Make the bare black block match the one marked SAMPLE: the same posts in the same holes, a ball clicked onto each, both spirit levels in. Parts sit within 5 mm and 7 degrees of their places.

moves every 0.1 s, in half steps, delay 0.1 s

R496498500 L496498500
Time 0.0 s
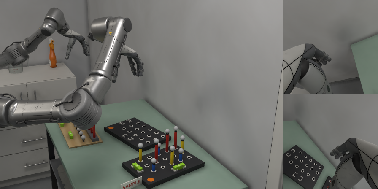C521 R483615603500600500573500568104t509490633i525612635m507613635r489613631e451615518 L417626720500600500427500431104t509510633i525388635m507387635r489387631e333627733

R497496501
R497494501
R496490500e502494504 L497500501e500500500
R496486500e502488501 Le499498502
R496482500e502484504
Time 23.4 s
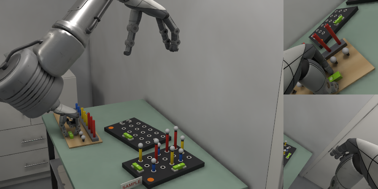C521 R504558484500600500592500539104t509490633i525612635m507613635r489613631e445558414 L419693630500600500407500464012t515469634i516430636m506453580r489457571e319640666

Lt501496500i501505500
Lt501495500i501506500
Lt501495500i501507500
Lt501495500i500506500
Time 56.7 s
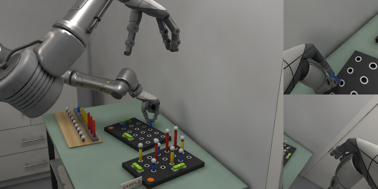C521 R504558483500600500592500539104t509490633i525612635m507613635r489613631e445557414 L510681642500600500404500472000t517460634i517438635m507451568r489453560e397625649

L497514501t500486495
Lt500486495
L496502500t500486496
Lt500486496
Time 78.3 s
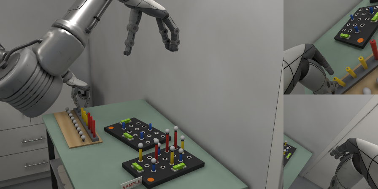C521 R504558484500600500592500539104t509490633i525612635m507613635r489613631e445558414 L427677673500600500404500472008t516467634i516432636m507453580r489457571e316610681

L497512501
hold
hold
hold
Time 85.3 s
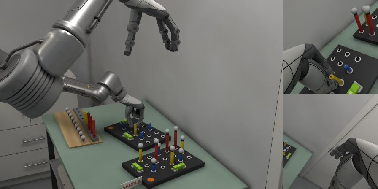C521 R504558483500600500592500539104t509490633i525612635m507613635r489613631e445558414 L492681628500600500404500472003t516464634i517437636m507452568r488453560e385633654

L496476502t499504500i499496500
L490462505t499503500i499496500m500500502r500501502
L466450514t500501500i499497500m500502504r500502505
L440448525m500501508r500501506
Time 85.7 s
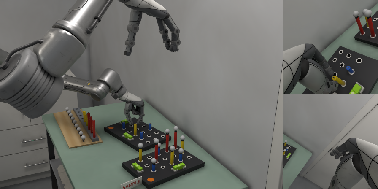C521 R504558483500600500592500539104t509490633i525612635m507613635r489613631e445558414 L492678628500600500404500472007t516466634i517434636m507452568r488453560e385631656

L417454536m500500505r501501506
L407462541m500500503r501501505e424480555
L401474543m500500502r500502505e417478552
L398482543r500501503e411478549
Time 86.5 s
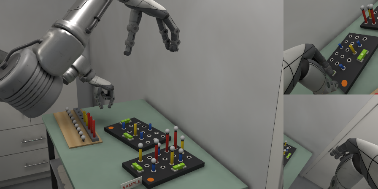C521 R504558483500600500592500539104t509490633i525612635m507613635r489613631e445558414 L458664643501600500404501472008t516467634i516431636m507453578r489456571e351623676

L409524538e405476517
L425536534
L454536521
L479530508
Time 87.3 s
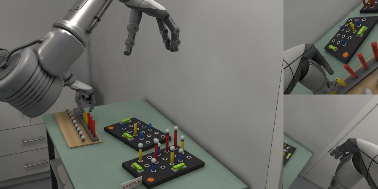C521 R504558484500600500592500539104t509490633i525612635m507613635r489613631e445558414 L435673653500600500404500472008t516467634i516431636m507453580r489456571e327620679

hold
hold
hold
L499500497
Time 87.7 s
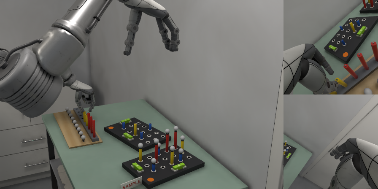C521 R504558484500600500592500539104t509490633i525612635m507613635r489613631e445558414 L435673653500600500404500472008t516467634i516431636m507453580r489456571e327620679

hold
L498498499
hold
L497498501
L497508501
L497524501
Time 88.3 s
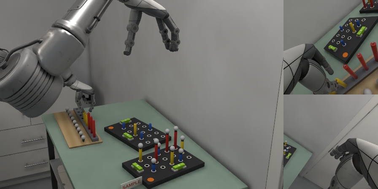C521 R504558484500600500592500539104t509490633i525612635m507613635r489613631e445558414 L435673653500600500404500472008t516467634i516431636m507453580r489456571e327620679

L497532501
L497526501
L497516501
hold
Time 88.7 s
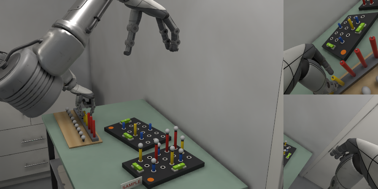C521 R504558484500600500592500539104t509490633i525612635m507613635r489613631e445558414 L435678653500600500404500472008t516467634i516431636m507453580r489456571e327623677

L498502499
hold
hold
Lt500498501i500504500
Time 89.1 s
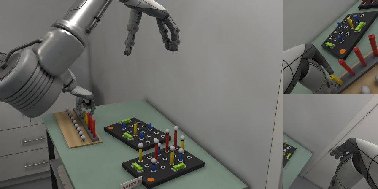C521 R504558484500600500592500539104t509490633i525612635m507613635r489613631e445558414 L435680653500600500404500472008t516467634i516431636m507453580r489456571e327624677

Lt501496501i501506500
Li501506500
Lt501494500i501506500
Lt501494500i500506500
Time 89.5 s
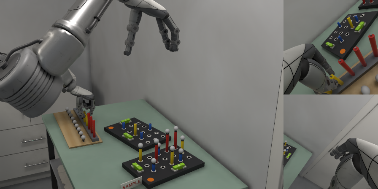C521 R504558484500600500592500539104t509490633i525612635m507613635r489613631e445558414 L435680653500600500404500472003t516463635i517437636m507453580r489456571e327624677

Lt500495498i500504498
L497498501t501491496i502509496m500500498r500500498
Lt501485494i502514494m500500496r500500497
L497488501t501485495i502514495r500500497
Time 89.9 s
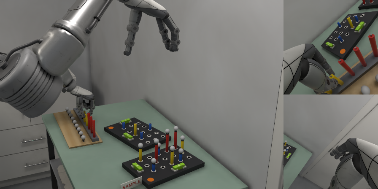C521 R504558484500600500592500539104t509490633i525612635m507613635r489613631e445558414 L435680653500600500404500472000t516462634i517438635m507453579r489456570e327624677

L498470499t501486495m500500497r500500497
L513454501t501486496m500500497r500500497
L536446503t501486496m500500497r500500497
L566452507t501486496m500500497r500499497
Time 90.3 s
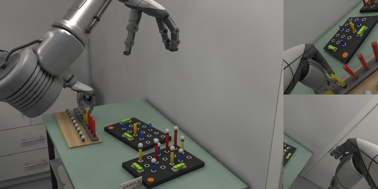C521 R504558484500600500592500539104t509490633i525612635m507613635r489613631e445558414 L436675653500600500404500472000t517461634i517439635m507453576r489456566e328622678

L591464509t501486495m500500497r500499497
L607476509t501486495m500500497r500499497e604502491
L610486508t501486495m500500497e606504483
L609492510t501486496m500500497r500499498e604506475
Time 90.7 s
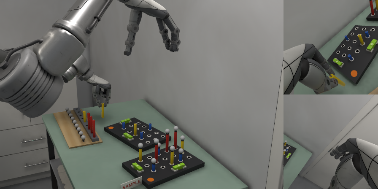C521 R504558484500600500592500539104t509490633i525612635m507613635r489613631e445558414 L457667655499600499404499472000t517461634i517438635m507452571r489455562e345620678

L609498510t501486496m500500497e601506468
L610504508t501486496m500499498r500499499e603504462
L609510510t501486495r500499499
L598516508t501486495
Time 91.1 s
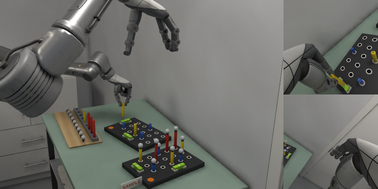C521 R504558484500600500592500539104t509490633i525612635m507613635r489613631e445557414 L478667657499600499404499472000t517461634i517438635m507452568r489454561e367621672

L580522507t501486495
L552526506t501487495i503514494
L521528504t501487495
L502522501t500486496
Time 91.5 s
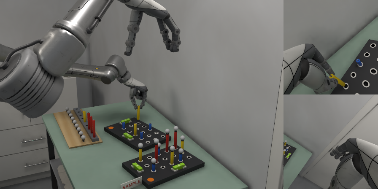C521 R504558483500600500592500539104t509490633i525612635m507613635r489613631e445557414 L497672658499600499404499472000t517461634i518439635m507451568r489453560e383621663

L495512501t501486495i502514495
Lt500486495
Lt501486495
L497500501501500498500t500487496
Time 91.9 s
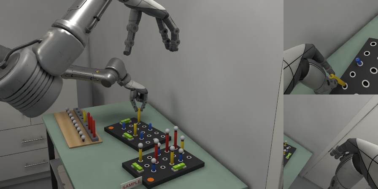C521 R504558484500600500592500539104t509490633i525612635m507613635r489613631e444557413 L497674659500600500404500472000t517461634i518439635m507451568r489453560e383623662

Lt500486496
L497498501t501486496
L496498502t501486495
L493502503t501486495
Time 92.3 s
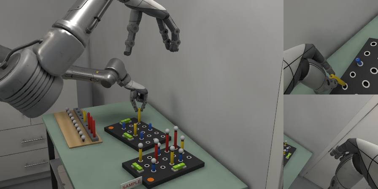C521 R504558483500600500592500539104t509490633i525612635m507613635r489613631e444557413 L497675659500600500404501472000t517461634i518439635m507451568r489453560e383623662

L492508505t501486495
L493510503t501486496
L496510500t501486496
L497508501t501486496
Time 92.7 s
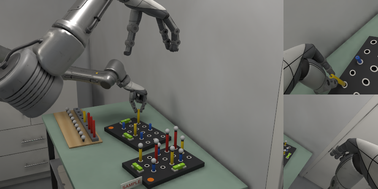C521 R504558483500600500592500539104t509490633i525612635m507613635r489613631e444557414 L496676659500600500404500472000t517461634i518439635m507451568r489453560e382624662

L497504501t501486495
L497502501t501486495
Lt501486495
L497500501
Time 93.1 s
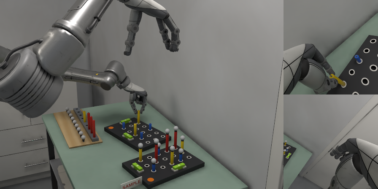C521 R504558483500600500592500539104t509490633i525612635m507613635r489613631e444557414 L496678659500600500404500472000t517461634i518439635m507451568r489453560e382625662

L497502501
L496506500
L496508500
L496508500
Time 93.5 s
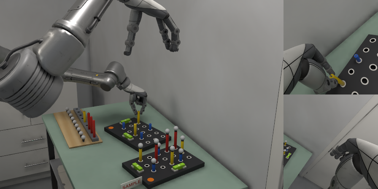C521 R504558483500600500592500539104t509490633i525612635m507613635r489613631e444557414 L496679659500600500404500472000t517461634i518439635m507451568r489453560e382625661

L496508500
hold
hold
hold
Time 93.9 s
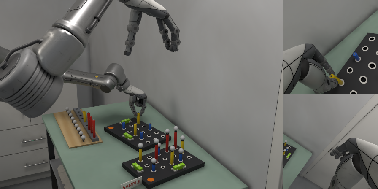C521 R504558483500600500592500539104t509490633i525612635m507613635r489613631e444557414 L496681659500600500404501472000t517461634i518439635m507451568r489453560e382626661

hold
hold
L496496502
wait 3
L497500501t501492497i500509497
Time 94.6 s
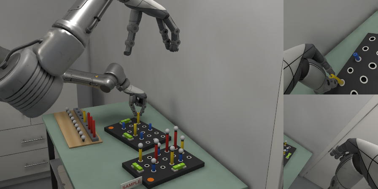C521 R504558483500600500592500539104t509490633i525612635m507613635r489613631e444557414 L496680659501600500404501472000t517461634i518439635m507451568r489453560e382626661

Lt500499500i500501500
Lt500501500i500499500
L497496501
Li500499500
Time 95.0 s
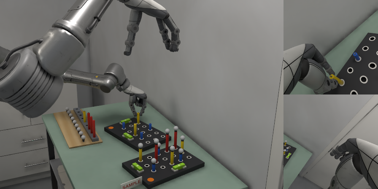C521 R504558483500600500592500539104t509490633i525612635m507613635r489613631e444557414 L496681659500600500404500472003t516463634i518437636m507451568r489453560e382626661

L497490501t500501500
L495478501t499504500i500496500
L487464502i500496500
L463454503m500500502r500501502e475480529
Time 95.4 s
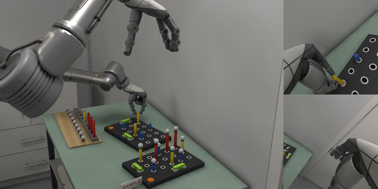C521 R504558483500600500592500539104t509490633i525612635m507613635r489613631e444557414 L495677659501600500404501472006t516465634i518435636m507451568r489453560e382625662

L434454504i499498500m500502504r500501505e449480541
L409462507m500503506r500501507
L394474508m500500505r500501506
L389484509i499500500m500500504r500501505
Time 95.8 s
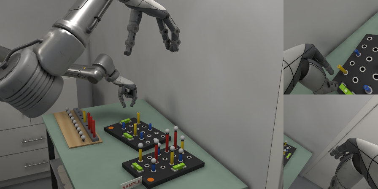C521 R504558483500600500592500539104t509490633i525612635m507613635r489613631e444557413 L484670660501600501404501472009t516467634i517432636m507453572r489455565e371622670

L388492507m500500503r500502504
L388496507m500500502r500501503
L390500508m500500502e403476528
L390506508m500500502r500500501
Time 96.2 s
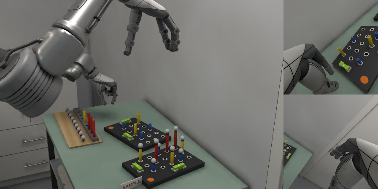C521 R504558484500600500592500539104t509490633i525612635m507613635r489613631e445558414 L458667661501600501404502472009t516467634i516431636m507453576r489457571e349620677

L390510508m500500502
L398514506m500500502
L412520505m500499502
L444524503
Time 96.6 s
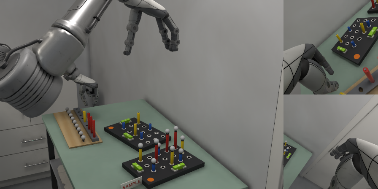C521 R504558484500600500592500539104t509490633i525612635m507613635r489613631e445558414 L436669663501600501404501472009t516467634i516432636m507454579r489457571e328615681

L473522502
L490514501
hold
hold
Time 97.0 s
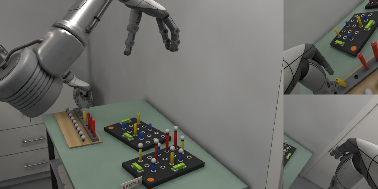C521 R504558484500600500592500539104t509490633i525612635m507613635r489613631e445558414 L431673663501600500404501472009t516467634i516432636m507453580r489457571e320614680

hold
L498514496
L499530497
L499532497
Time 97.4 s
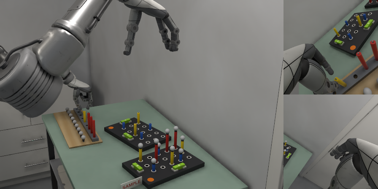C521 R504558484500600500592500539104t509490633i525612635m507613635r489613631e445558414 L431675663500600500404500472009t516467634i516432636m507453580r489457571e320615680

L498524499
L498512499
hold
hold
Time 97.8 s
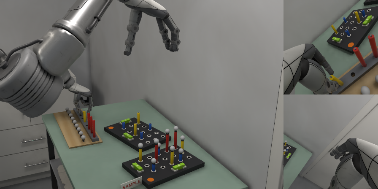C521 R504558484500600500592500539104t509490633i525612635m507613635r489613631e445558414 L431680663500600500404500472009t516467634i516432636m507453580r489457571e321619679

hold
Lt500498500i500503500
Lt501495500i501506500
Lt501495500i501506500
Lt501495500i501506500
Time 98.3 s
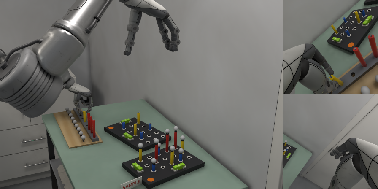C521 R504558484500600500592500539104t509490633i525612635m507613635r489613631e445558414 L431680663500600500404500472006t516465634i517434636m507453580r489457571e321619679

Lt501495500i501506500
Lt500496499i500505498
Lt501491497i502510496m500500497r500500498
Lt501486495i502514494r500500497
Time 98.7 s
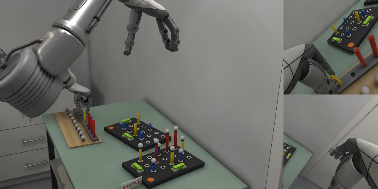C521 R504558484500600500592500539104t509490633i525612635m507613635r489613631e445558414 L431680663500600500404500472001t516463635i517438637m507453580r489457571e321619679

L498496499t501485495m500500496r500500497
L498480499t501485495i502515495m500500497r500500497
L501458498t501485495m500500497r500500497
L519436488t501485495m500500497r500500497
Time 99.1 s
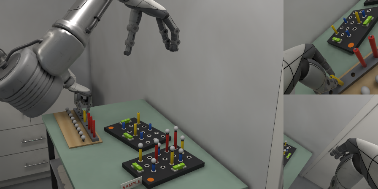C521 R504558484500600500592500539104t509490633i525612635m507613635r489613631e445558414 L431679663500600500404500472000t517462634i517439635m507453576r489457568e321618679

L540424477t501485495m500500497r500500497
L564428464t501485495m500500497r500499497
L584442455t501485495m500500497r500499497e603506500
L594458450t501485495m500500497
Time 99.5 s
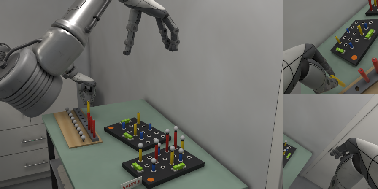C521 R504558484500600500592500539104t509490633i525612635m507613635r489613631e445558414 L439664658501600500404501472000t517462634i517439636m507452572r489456564e330615681

L596468446t501485495m500500497r500499498
L596474446t501485495m500499497
L596480446t501485495r500499499
L596486446t501485495r500498499
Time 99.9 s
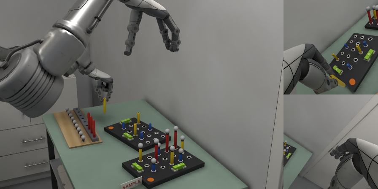C521 R504558484500600500592500539104t509490633i525612635m507613635r489613631e445558414 L460657647500600500404500472000t517462634i517439636m507452569r489455561e354618677

L597492445t501485495
L599498446t501485495
L598504447t501485495e601500442
L597508449t501485495e594496438
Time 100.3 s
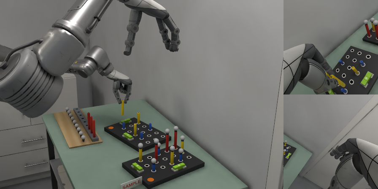C521 R504558484500600500592500539104t509490633i525612635m507613635r489613631e445558414 L481656636499600500404499472000t517462634i517439636m507451568r489453560e378621667

L595514448t501485495e589498430
L594526450t501485495
L588538453t501485495
L573554461t501485495
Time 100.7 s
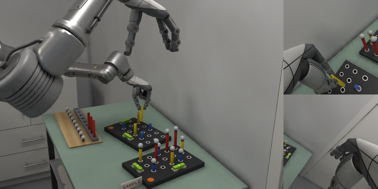C521 R504558483500600500592500539104t509490633i525612635m507613635r489613631e444557414 L500658625499600500404499472000t517462634i517439636m507451568r489453560e397620653

L555564471t501485495
L527558486t501485495
L507542497t501485495
L497522505t501485495
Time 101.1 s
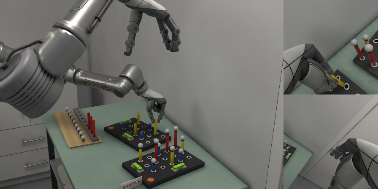C521 R504558483500600500592500539104t509490633i525612635m507613635r489613631e445557414 L516671617499600500404499472000t517462634i517439636m507451568r489453560e406622639

Lt501485495
Lt501485495
Lt501485495
Lt501485495
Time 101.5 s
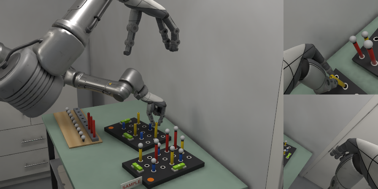C521 R504558484500600500592500539104t509490633i525612635m507613635r489613631e445557414 L516674617500600500404500472000t517462634i517439636m507451568r489453560e406624639

Lt501485495
L496500502t501486495
L495506501t501486495
L495510501t501486495i503515494
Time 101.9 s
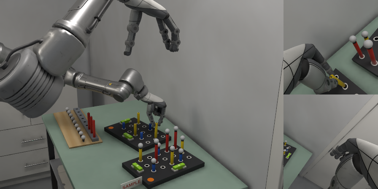C521 R504558483500600500592500539104t509490633i525612635m507613635r489613631e445557414 L516675618500600500404501472000t517462634i517439636m507451568r489453560e406624639

L497510501t501486495
L497508501t501485495
L497506501t501485495
L497504501t501485496
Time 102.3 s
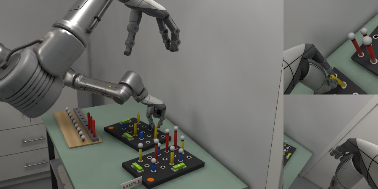C521 R504558483500600500592500539104t509490633i525612635m507613635r489613631e445557414 L515677618500600500404500472000t516462634i518439636m507451567r489453560e405625638

Lt501485496
Lt501485495
L497500501t501485495
L496502500t501485495
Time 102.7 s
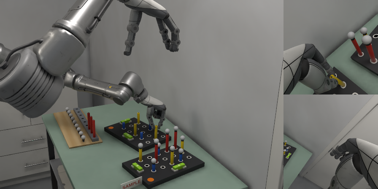C521 R504558483500600500592500539104t509490633i525612635m507613635r489613631e445557414 L515678618500600500404500472000t516462635i518439636m507451567r489453560e405626638

L496506500t501486495
L495508501t501486495
L495508501t501486495
L495506501t501485495
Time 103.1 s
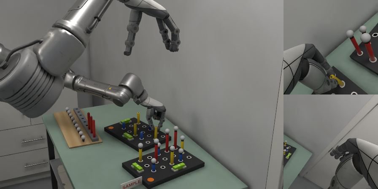C521 R504558483500600500592500539104t509490633i525612635m507613635r489613631e445557414 L515679617500600500404501472000t516462634i518439636m507451567r489453560e405626637

Lt501485495
Lt501485495
Lt501485495
Lt501485495
L497500501t501492498i501508498
Lt500499500i500501500
Lt500501500i500499500
hold
